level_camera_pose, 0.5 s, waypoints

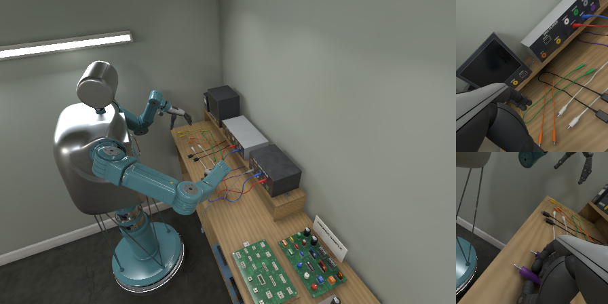R -145 928 880, -20 98 -7, -33 1 95, 11, tips 17 29 106, 17 65 108, 6 43 74. L -314 757 1217, 0 100 0, -92 0 -40, 96, tips 15 12 123, 21 -106 124, 4 -106 125. Base. Camera 1743, -2 62 78, 100 4 0
R464732470480598493467501595011t500500500i500500500m500500500 L422689554500600500408500460096t500500500i500500500m500500500 B500500500

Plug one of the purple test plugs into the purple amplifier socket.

R464732470480598493467501595002t500505500i501492500
